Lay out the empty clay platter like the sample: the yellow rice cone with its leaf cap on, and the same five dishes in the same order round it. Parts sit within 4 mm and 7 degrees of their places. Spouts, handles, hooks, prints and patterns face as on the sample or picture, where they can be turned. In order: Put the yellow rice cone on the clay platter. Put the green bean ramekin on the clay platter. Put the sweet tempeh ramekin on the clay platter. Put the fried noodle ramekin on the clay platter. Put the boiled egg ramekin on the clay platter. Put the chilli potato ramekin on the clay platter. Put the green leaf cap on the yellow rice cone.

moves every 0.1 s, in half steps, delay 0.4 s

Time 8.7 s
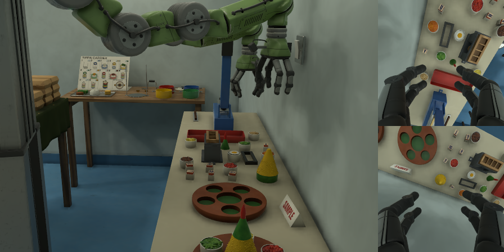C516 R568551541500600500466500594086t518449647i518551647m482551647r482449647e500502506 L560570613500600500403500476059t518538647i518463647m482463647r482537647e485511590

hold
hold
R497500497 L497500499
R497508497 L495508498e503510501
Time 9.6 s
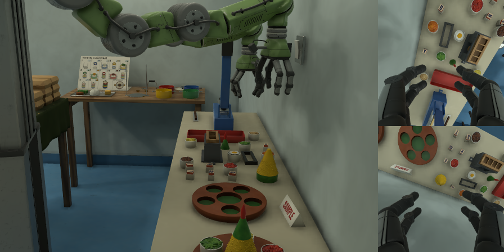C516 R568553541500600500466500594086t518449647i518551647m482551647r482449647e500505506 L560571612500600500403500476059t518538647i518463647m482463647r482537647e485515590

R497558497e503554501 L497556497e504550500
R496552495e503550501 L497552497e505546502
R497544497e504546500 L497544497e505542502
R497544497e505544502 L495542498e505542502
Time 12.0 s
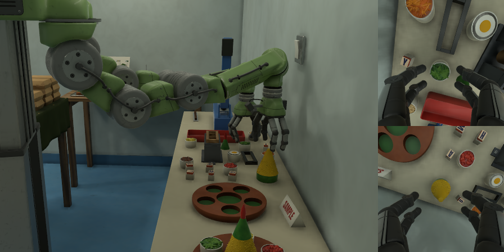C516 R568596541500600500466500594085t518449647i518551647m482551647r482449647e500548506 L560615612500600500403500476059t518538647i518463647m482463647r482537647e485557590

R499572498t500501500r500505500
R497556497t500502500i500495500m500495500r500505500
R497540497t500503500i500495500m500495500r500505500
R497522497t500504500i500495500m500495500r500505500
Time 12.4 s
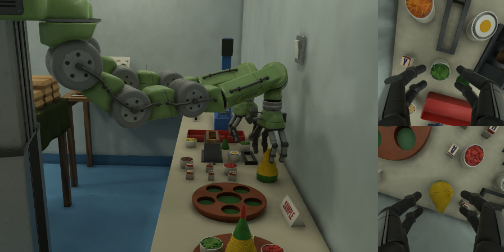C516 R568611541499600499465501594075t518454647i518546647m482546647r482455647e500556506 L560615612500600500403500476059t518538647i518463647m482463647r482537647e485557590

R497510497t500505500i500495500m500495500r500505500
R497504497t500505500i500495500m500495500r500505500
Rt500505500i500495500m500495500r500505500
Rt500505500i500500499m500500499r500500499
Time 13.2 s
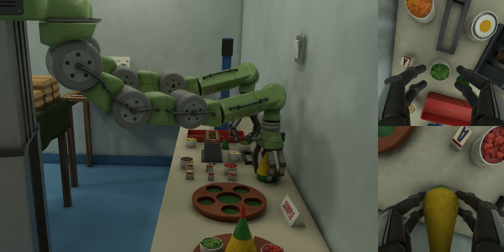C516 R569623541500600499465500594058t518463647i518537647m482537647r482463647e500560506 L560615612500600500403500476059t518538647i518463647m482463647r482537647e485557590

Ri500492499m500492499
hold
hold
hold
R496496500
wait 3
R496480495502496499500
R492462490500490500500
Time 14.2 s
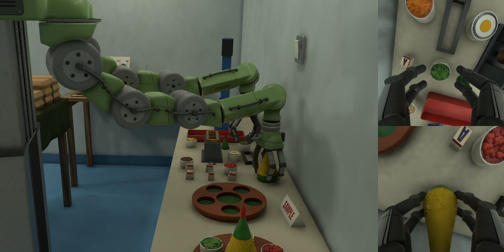C516 R568623541500600499465500594053t518464646i518534646m482534646r482466646e499561506 L560615612500600500403500476059t518538647i518463647m482463647r482537647e485557590

R474444470500482500500
R453436446500472500500
R435450423500466500500
R426470412500462500500
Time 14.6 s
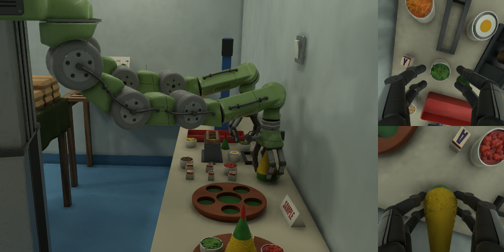C516 R568619541500600500463500593053t518464646i518533646m482534646r482466646e499560505 L560615612500600500403500476059t518538647i518463647m482463647r482537647e485557590

R421490405499460503500
R421496405497458503500
R424502406497460503500
R425504408498462501500
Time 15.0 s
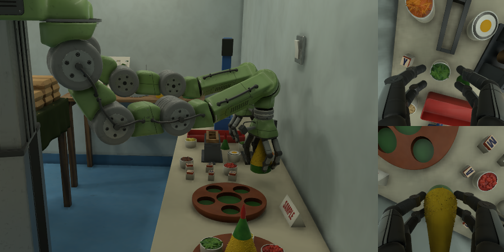C516 R557610527501600501443500582052t518464646i518533646m482533646r482466646e487565496 L560615612500600500403500476059t518538647i518463647m482463647r482537647e485557590

R426510412498464501500
R435516421497468503500e437526463 Le503496501
R456524447497480503500e465532478 Le503494501
R478526472499490503500r500506499
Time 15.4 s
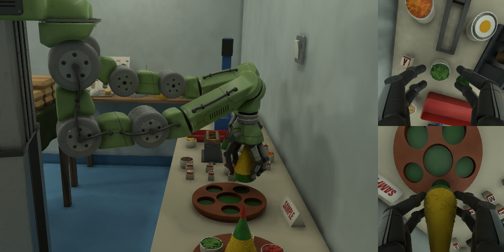C516 R542610508501600501422501563052t518464646i518533646m482533646r482467646e470569484 L560615612500600500403500476059t518538647i518463647m482463647r482537647e485557590

R492516490
hold
hold
hold
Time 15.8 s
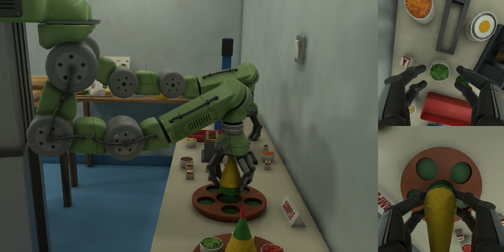C516 R532614496501600500413500550052t518464646i518533646m482533646r482467646e460574478 L559614612500600500403500476059t518538647i518463647m482463647r482537647e485557590

hold
hold
R498500501
hold
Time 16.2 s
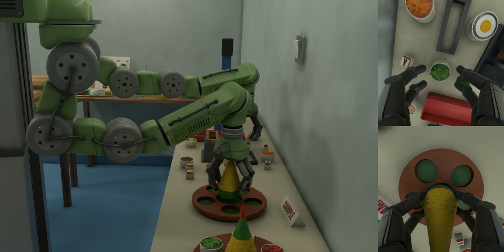C516 R532615496500600500413500549052t518464646i518533646m482533646r482467646e460574478 L560615612500600500403500476059t518538647i518463647m482463647r482537647e485557590

hold
hold
R497504499
R498510501
R498516501
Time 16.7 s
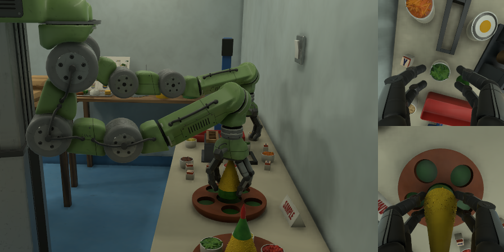C516 R532615496500600500413500549052t518464646i518533646m482533646r482467646e460574478 L560615612500600500403500476059t518538647i518463647m482463647r482537647e485557590

R497520499
R497518499
R497514499
hold
hold
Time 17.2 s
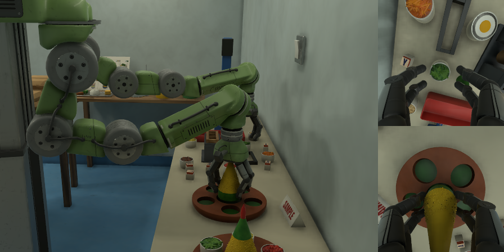C516 R532618497500600500413500549052t518464646i518533646m482533646r482467646e460577478 L560615612500600500403500476059t518538647i518463647m482463647r482537647e485557590

Ri500495499
hold
R497502499i500496499m500496499r500505499 L497500499t500497500i500503500m500503500r500497500
Rt500501500i500499500m500498500r500502500 L497508499t500495500i500505500m500505500r500495500
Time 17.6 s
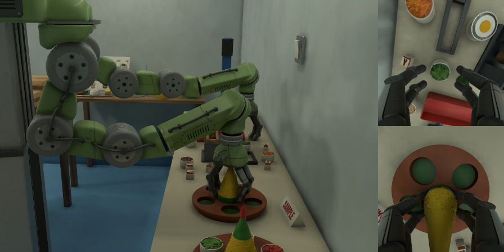C516 R532620497500600500413500550052t518464646i518533646m482533646r482466646e460578478 L560615612500600500403500476059t518538647i518463647m482463647r482537647e485557590

Rt500499500i500501500m500501500r500499500 L500516500t500495500i500505500m500505500r500495500
Rt500498500r500498500 L500522500t500495500i500505500m500505500r500495500
Rt500498500i500502500m500503500r500498500 L500524500t500495500i500506500m500506500r500494500
Rt500498500i500503500m500503500r500497500 L497522499t500495500i500506500m500506500r500494500
Rt500495500i500509500m500509500r500493500 L497518499t500495500i500506500m500506500r500494500
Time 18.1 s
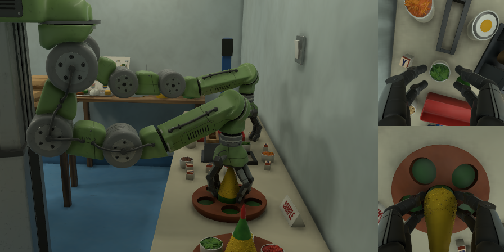C516 R532620497500600500413500549053t518463646i518533646m482533646r482466646e460578478 L560616612500600500403500476051t518533647i518466647m482466647r482534647e486557590

Ri500511500m500510500r500491500 L497512499t500495500i500506500m500506500r500494500
Rt500498500i500512501m500510501r500491501 L497508499t500495500i500506500m500506500r500494500
Ri500513501m500509501r500493501 Lt500499500i500503499m500503499r500497499
Ri500515501 Lt500496499i500507498m500507498r500493498
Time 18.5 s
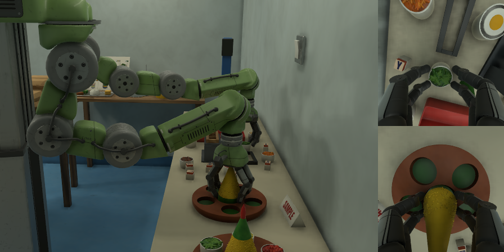C516 R532620496500600500413500549057t518460646i518534646m482535646r482464646e460578478 L560621612500600500403500476039t518527647i518473647m482473647r482527647e486559590

Ri500516501m500507501r500499500 Lt500494498i500509497m500509497r500490497
Ri500517500r500502499
Ri500518500r500503499
Ri500518500m500506500r500502500
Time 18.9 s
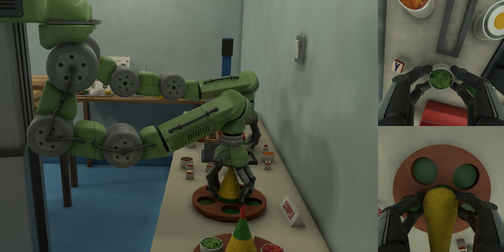C516 R532620496501600500413501549061t518458646i518536646m482541646r482455647e460578478 L560622612500600500403500476034t519525647i518476647m482476647r482525647e486559590

Rm500501500
R497500499i500506500m500496499 L497496499t500493498i500510497m500510497r500489497
R497486497500496500500i500502500m500495500r500501500 L497482497t500489496i500517494m500517494r500483494
R495470487500492500500i500495500 L495466493500498500500t500487495i500520493m500520493r500480492
R485458459500484500500i500490500m500498500 L490444472r500480493
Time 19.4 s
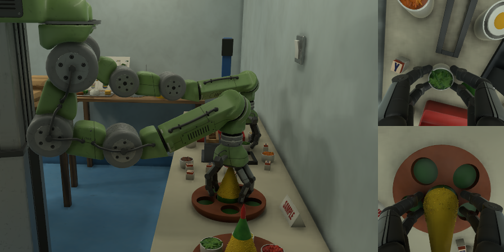C516 R532620496500600500413500549075t518458646i518549646m482547647r482457646e460578478 L560622612500600500403500476033t519525646i518476647m482476647r482524647e486559590

R477456425500476500500i500490500e481480480 L483432444500498500500e488496472
R484466400500470500500e490492476 L478438416500496500500t499488496e487508458
R502476391500468500500 L475456400
R521484396498470501500e527494476 L475476393499496503500
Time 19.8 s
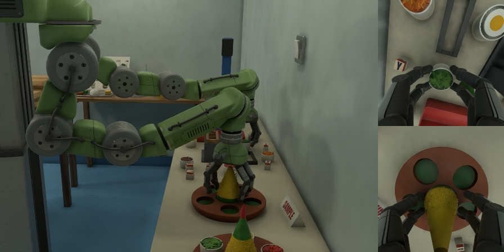C516 R531616495500600500411500546076t518458646i518550646m482543647r482458646e458574477 L560618611500600500403500475031t519524646i518476646m482477646r482523646e485558589

R531486409498474501500 L476484391499496503500
R529490436497482499500 L474488392498496501500
R518492460 L472488391498496501500
R506494482499496498500 L467488390498496501500
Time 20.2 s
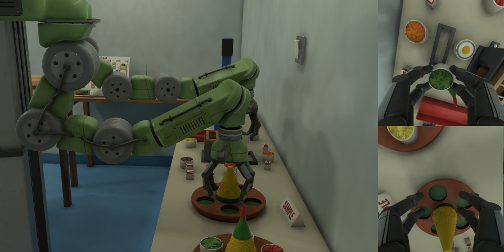C516 R530610475500600501403500526068t518458646i518543646m482542647r482458646e458572472 L556607594501600500404501473031t519523646i518476646m482477646r482523646e480560579

L463492392500496500500
L460498395500496500500
L457500397499496503500
L453504398499496503500
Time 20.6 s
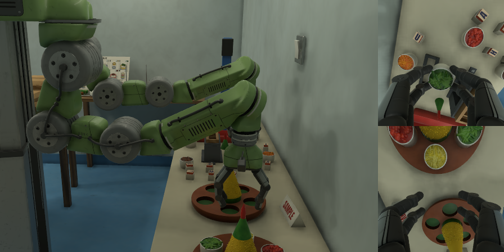C516 R536608462500600500401500516068t518458646i518542646m482542647r482458646e463571469 L551605572500600500405500470031t519524646i518476646m482477646r482523646e475561569

L450508402498496501500e469512461
L446510403498496501500e467516464
L445510404498496501500
L445512404498496501500
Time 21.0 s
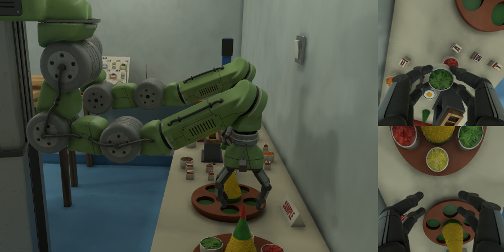C516 R536608462500600500401500515068t518458646i518542646m482542647r482458646e463571469 L543605550500600501405500467031t519523646i518476646m482477646r482523646e468561559

L447516405498496501500
L451522414
L458528426500498500500
L471528451500498500500
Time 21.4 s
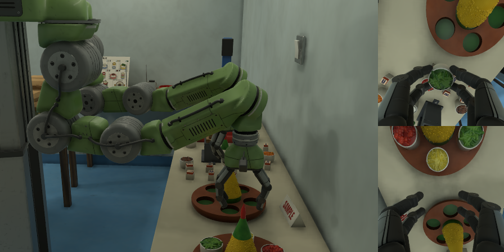C516 R536608462500600500401500515068t518458646i518542646m482542647r482458646e463571469 L533607529500600500406501465031t519523646i518476646m482477646r482523646e460564552

L484524478
L494514496
L498502501498500501500
hold
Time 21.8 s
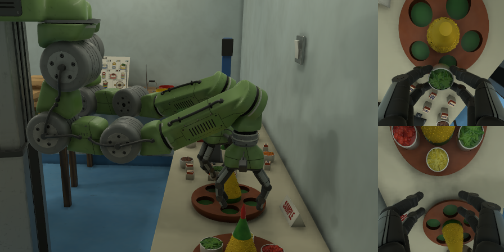C516 R536608462500600500401500515068t518458646i518542646m482542647r482458646e463571469 L524612512500600501407501463031t519523646i518476646m482477646r482523646e456566546

hold
hold
hold
R497498503 L497498503
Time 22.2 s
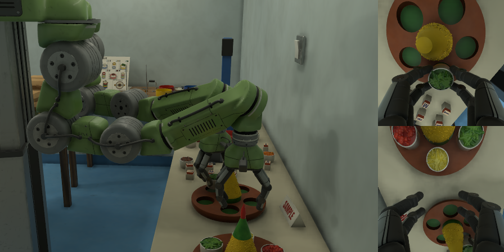C516 R536608462500600500401500515068t518458646i518542646m482542647r482458646e463571469 L523615510500600500407500462031t519523646i518476646m482477646r482523646e456567546

L498498505
hold
L499498503
hold
hold
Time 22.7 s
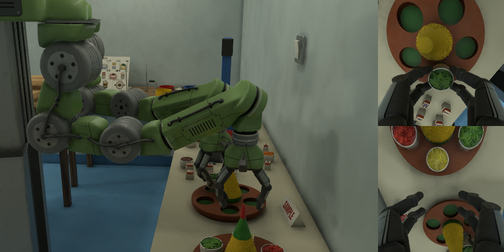C516 R536608462500600500401500515068t518458646i518542646m482542647r482458646e463571469 L523615511500600500407500462031t519523646i518476646m482477646r482523646e456567546

L496504502
Rt500505500i500493500m500493500r500507500 L497510503
Rt500502500i500498500m500498500r500502500 L497518503
Rt500503500i500496500m500496500r500504500 L498522501
Rt500508499i500488498m500488498r500512498 L496520502
Rt500501500i500499500m500499500r500501500 L498514501i501519493m501518494r501480493
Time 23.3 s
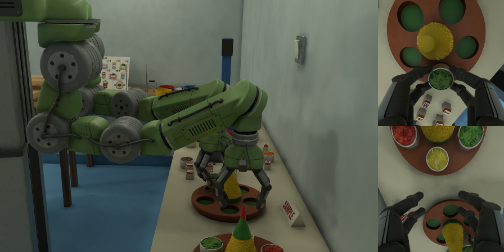C516 R536608462500600500401500515067t518458646i518542646m482542647r482458646e463571469 L523615511500600500407500462031t519523646i518476646m482477646r482523646e455568546

Li501518494m501518494r501480493
Rm500506501r500494501 Li501519494m501518494r501480493
Li501519494m501518494r501480494
Li501519494m501518494r501480494
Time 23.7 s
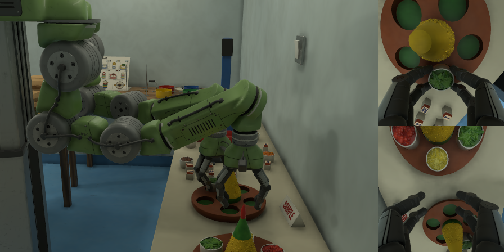C516 R535608463500600500401500515051t518465646i518533646m482533646r482467646e463571469 L522619511500600500407500462031t519524646i518477646m482477646r482523646e455570546

Lt499490497i501514496m501514496r501485496
L496500502t500497499i500505499m500505499r500495499
Lt500501500i500499500m500499500r500501500
L496498502t500501500r500501500e500506500
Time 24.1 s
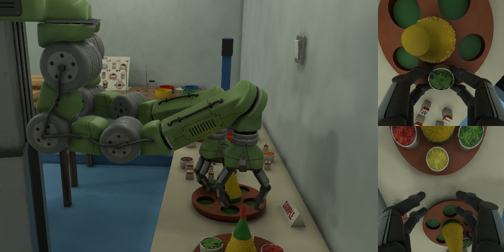C516 R536608462500600500401500515059t518462646i518538646m482538647r482462647e463571469 L523620511500600500407500463031t519524646i518477646m482477646r482523646e455570546

Lt500502500i500499500m500499500r500502500e502506499
L498496501t500502500i500498500m500498500r500502500
L499492503t500506500i500493500m500493500r500507500
L499480503t499513500i500486500m500486500r500513500
R497498503 L498466505500502500500t499510500i500489500m500489500r500511500
R501502513 L500436515500506500500
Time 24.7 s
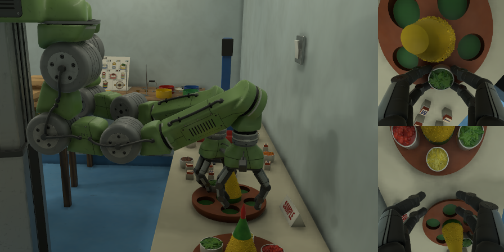C516 R536608462500600500401500515059t518462646i518538646m482538647r482462647e463571469 L523620511500600500407500462036t519527646i518475646m482475646r482526646e455571546

R508502525500498500500 L502410532500508500500i500498500r500502500
R520484548500490500500 L505406559499510498500
R529458570500480500500 L509422583500512500500
R535438583500476500500 L510446602501514502500
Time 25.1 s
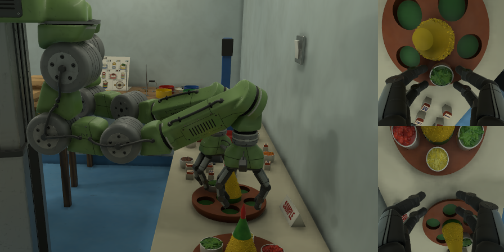C516 R536608463500600500401500515059t518462646i518538646m482538647r482462647e463571469 L523615511500600500407500463059t518538646i518463646m482463646r482537646e456567547

R534432586500474500500 L514464611501514502500
R528434588500472500500 L514476616502514499500
R519440592499472498500 L514478618502514499500
R502456599501472497500 L513478618500512500500
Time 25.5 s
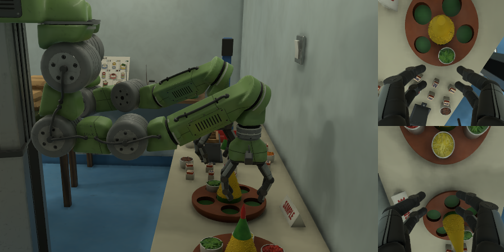C516 R541603473500600500400500506059t518462646i518538646m482538647r482462647e469565473 L524598524500600500404500471060t518538646i518462646m482462646r482538646e455558553

R486472606502472499500 L512478616501512502500
R468494605502472499500 L514480616503514501500
R453510600502472499500 L514480616502514499500
R442526594500472500500 L512482616502514499500
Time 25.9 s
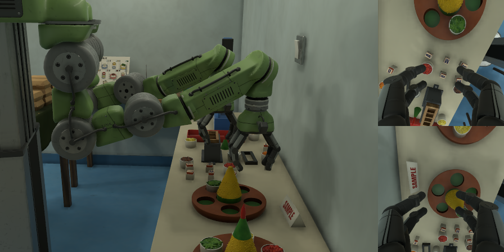C516 R546591492500600499401500486059t518462646i518538646m482538647r482462647e475555480 L528592548500600499402500481060t518538646i518462646m482462646r482538646e456555562

R437528587500472500500 L507484616502514499500
R436532585501472502500 L498488616502514499500
R436532585503474501500 L484496613502514499500
R437534587503478501500 L464508606502514499500
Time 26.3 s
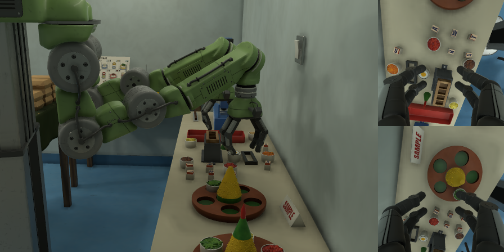C516 R539591513500600500406500466059t518462646i518538646m482538647r482462647e471556488 L531589573500600499400500490060t518538646i518462646m482462646r482538646e459552571

R437532587500482500500 L447520600502512499500
R436532585 L430532588502512499500
R436530585 L421540576502512499500
R438532585503500501500e486522534 L421554565501512502500e469528509
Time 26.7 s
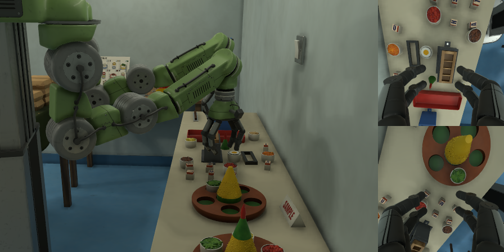C516 R526598532500600500414500449059t518462646i518538646m482538647r482462647e465563493 L530587597500600500400500501060t518538646i518462646m482462646r482538646e459552581

R440534584 L431566557501512502500
R445538577 L446582542500512500500
R452540566 L463586526502510499500
R468534544e491510519 L483568511
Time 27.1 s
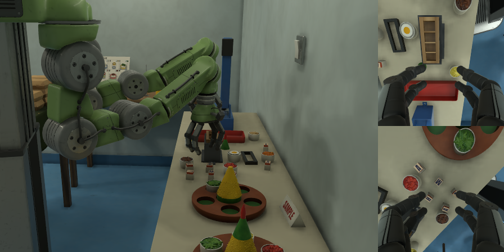C516 R513605550500600499417500444059t518462646i518538646m482538647r482462647e461568500 L516594615501600500400501510060t518538646i518462646m482462646r482538646e448560585

R484524520e493500503 L494542500
R493512505 L498518496
hold
L499496498
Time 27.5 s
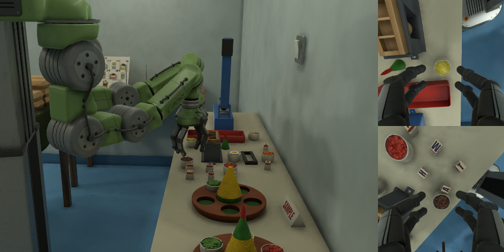C516 R502613565500600499417499444059t518462646i518538646m482538647r482462647e459572506 L506611623500600500401500517060t518538646i518462646m482462646r482538646e442573585

hold
hold
hold
R500498496 L498498496
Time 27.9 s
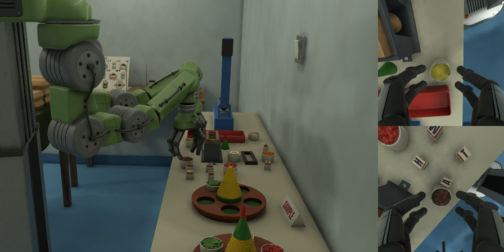C516 R501615567500600500417500444059t518462646i518538646m482538647r482462647e458572506 L506615623500600500401500517060t518538646i518462646m482462646r482538646e442575585

R501498493 L500498494
hold
R498500496
hold
hold
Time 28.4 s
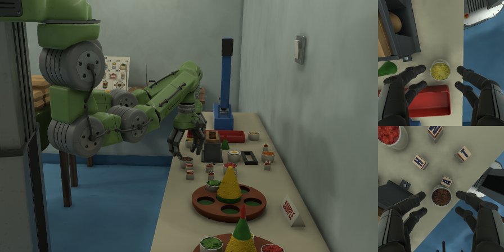C516 R502615567500600500417500444059t518462646i518538646m482538647r482462647e458572506 L506615623500600500401500517060t518538646i518462646m482462646r482538646e442575585

R498510496t500505500i500495500m500495500r500505500
R498522496
R500530496t500505500i500495500m500495500r500505500
R498530496t500505500i500495500m500495500r500505500
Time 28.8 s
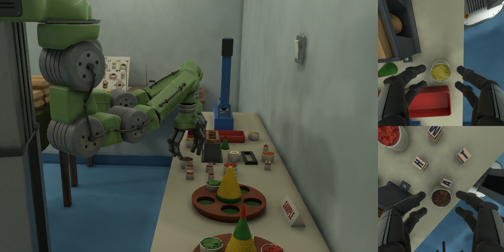C516 R502615567500600500417500444059t518462646i518538646m482538647r482462647e458572506 L506615623500600500401500517060t518538646i518462646m482462646r482538646e442575585

R498522496t500505500i500495500m500495500r500505500
R499512498t500505500i500495500m500495500r500505500
R499504498t500505500i500495500m500495500r500505500
Rt500505500i500495500m500495500r500505500
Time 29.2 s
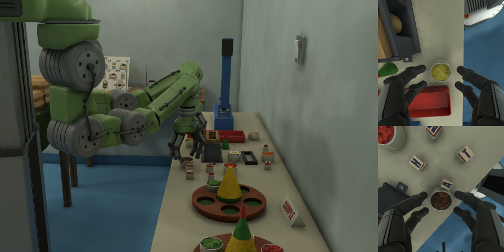C516 R502620566500600500417500444049t518467647i518533647m482533647r482467647e458576505 L506615623500600500401500517060t518538646i518462646m482462646r482538646e442575585

Rt500505500i500495500m500495500r500505500
Rt499500500i500501500m500498500r500505500
R499496498t500501499i500498499m500497499r500502499
R499482498t500507498i500490497m500490497r500508497
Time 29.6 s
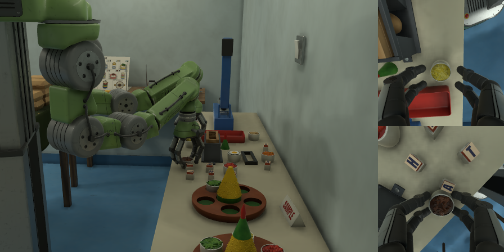C516 R502623566500600500417500444037t518474647i518527647m482527647r482473647e458577505 L506615623500600500401500517060t518538646i518462646m482462646r482538646e442575585

R499462498500502500500t500512496i500482495m500482494r500515495
R502432495500508500500t500510497i500485496m500484495r500514496
R507410486500514500500t500510497i500486496r500514496
R524404468500518500500t500512496i500484495m500483495r500516495
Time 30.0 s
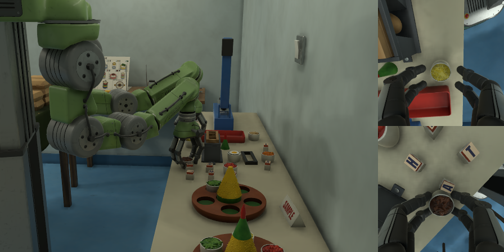C516 R502622566500600500417500444035t518475646i518527647m482526647r482475647e458576505 L506615623500600500401500517060t518538646i518462646m482462646r482538646e442575585

R539416449500520500500t500513496i500482494m500481494r500518494
R556444431500522500500t500514496m500480494r500519494
R566472418500522500500
R572494413500522500500i500481494
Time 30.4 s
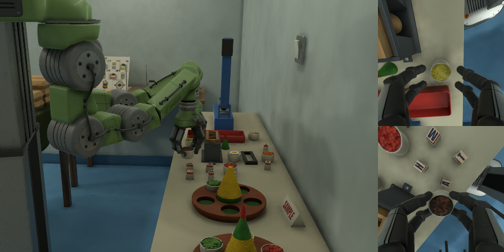C516 R503608565500600500414500450031t519477646i518524646m482524646r482476646e460566505 L506615623500600500401500517060t518538646i518462646m482462646r482538646e442575585

R574502413500522500500
R571510412497522499500
R571510412497522499500
R572508413499524498500
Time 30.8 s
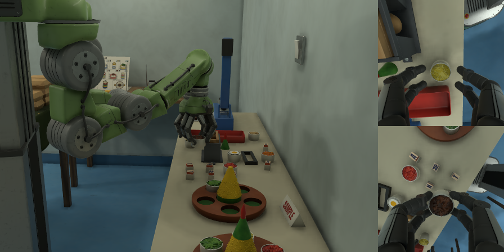C516 R515598550500600500407500464030t519477646i518524646m482524646r482477646e464561499 L506615622500600500401500517060t518538646i518462646m482462646r482538646e442575585

R572508413499524498500e535496475
R572508413499522498500e537494474
R572508413499522498500e542496476
R570510412500522500500
